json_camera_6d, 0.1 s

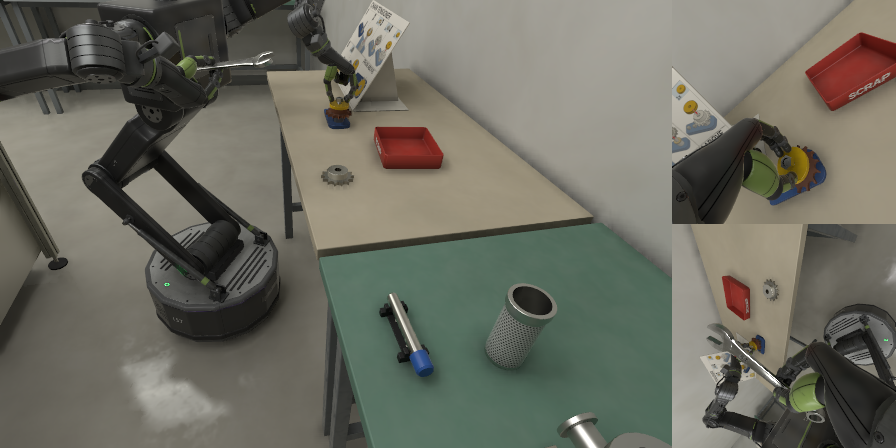R -237 -299 727, 29 -69 66, 30 72 62, 1, tips 16 38 125, 24 54 126, 7 55 125, -10 43 55, -22 42 50. L 10 -369 1110, -6 79 61, -98 8 -20, 29, tips 14 -25 124, 23 -68 125, 6 -69 125, -10 -41 60, -22 -40 55. Base. Camera 1325, 4 -79 -61
{"right": {"position": [-0.237, -0.299, 0.727], "rotation": [0.907, -0.017, -0.420, 0.301, 0.724, 0.621], "gripper": 0.001, "thumb": [0.016, 0.038, 0.125], "index": [0.024, 0.054, 0.126], "middle": [0.007, 0.055, 0.125], "ring": [-0.010, 0.043, 0.055], "little": [-0.022, 0.042, 0.050]}, "left": {"position": [0.010, -0.369, 1.110], "rotation": [0.206, 0.610, -0.765, -0.977, 0.083, -0.197], "gripper": 0.029, "thumb": [0.014, -0.025, 0.124], "index": [0.023, -0.068, 0.125], "middle": [0.006, -0.069, 0.125], "ring": [-0.010, -0.041, 0.060], "little": [-0.022, -0.040, 0.055]}, "base": [0.000, 0.000, 0.000]}

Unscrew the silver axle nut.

{"right": {"position": [-0.237, -0.300, 0.728], "rotation": [0.907, -0.018, -0.421, 0.302, 0.724, 0.620], "gripper": 0.000, "thumb": [0.018, 0.050, 0.121], "index": [0.021, 0.043, 0.122], "middle": [0.007, 0.051, 0.123], "ring": [-0.010, 0.043, 0.056], "little": [-0.022, 0.042, 0.051]}, "left": {"position": [0.010, -0.370, 1.111], "rotation": [-0.252, 0.581, -0.774, -0.966, -0.199, 0.165], "gripper": 0.028, "thumb": [0.015, -0.025, 0.124], "index": [0.024, -0.068, 0.125], "middle": [0.006, -0.068, 0.125], "ring": [-0.010, -0.041, 0.065], "little": [-0.022, -0.040, 0.058]}, "base": [0.000, 0.000, 0.000]}
